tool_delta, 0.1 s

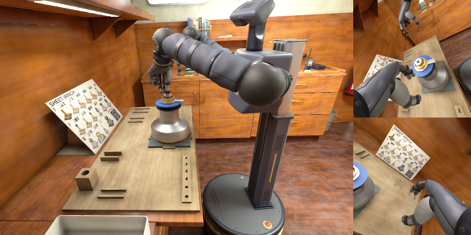R -41 215 1031, 0 100 0, -100 0 5, 69, tips 15 5 124, 24 89 126, 6 89 125, -10 40 66, -21 39 59. L -56 220 700, -1 100 1, 31 1 -95, 53, tips 15 -13 124, 24 -80 126, 7 -81 125, -10 -40 62, -21 -39 58. Base. Camera 510, -2 43 90, 100 4 0

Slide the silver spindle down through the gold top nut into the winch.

R499501500500500500499t500500500i500501500m500500500r500500499l500500500 L488532496499500500501t500500500i500500500m500500500r500500501l500500501 B500500500
